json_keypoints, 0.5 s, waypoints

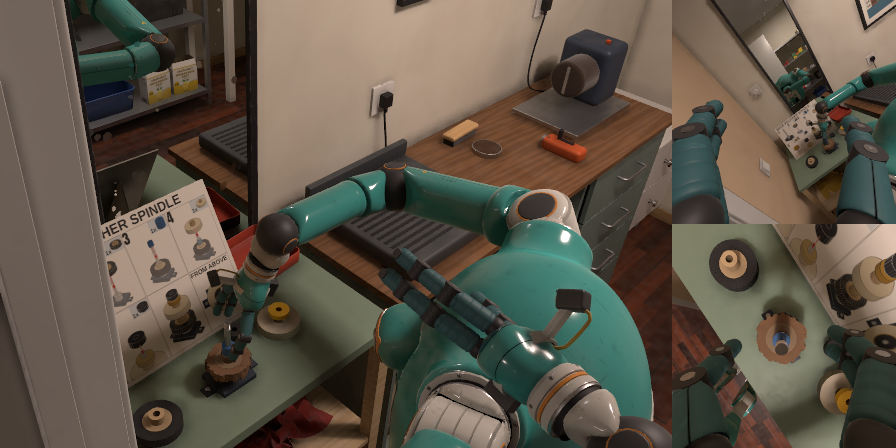R 490 3 124, 29 23 -93, 70 -72 4, 95, tips 0 -57 145, 12 55 147, -12 56 147. L 51 248 616, 86 -51 -1, -41 -68 -61, 126, tips 0 75 145, 12 -74 147, -12 -74 147. Base. Camera -81 789 1085, 34 -73 -59, -88 -46 6
{"right": {"points": [454.6, -23.7, 235.4, 449.9, 44.7, 121.4, 529.8, -37.8, 126.5], "thumb": [0.0, -56.6, 145.4], "index": [11.5, 55.3, 146.8], "middle": [-11.5, 55.6, 146.5]}, "left": {"points": [-52.3, 308.9, 616.7, 21.5, 198.3, 571.1, 80.9, 297.8, 660.1], "thumb": [0.0, 75.1, 145.5], "index": [11.5, -74.1, 146.5], "middle": [-11.5, -74.1, 146.5]}, "base": [0.0, 0.0, 0.000]}

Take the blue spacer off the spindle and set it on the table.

{"right": {"points": [453.9, -24.4, 204.6, 461.1, 33.3, 91.7, 519.4, -25.8, 95.8], "thumb": [0.0, -42.7, 145.4], "index": [11.5, 35.1, 146.8], "middle": [-11.5, 34.8, 146.5]}, "left": {"points": [-52.2, 309.0, 616.7, 21.5, 198.4, 571.1, 81.0, 297.9, 660.0]}, "base": [-0.2, 0.1, 0.000]}
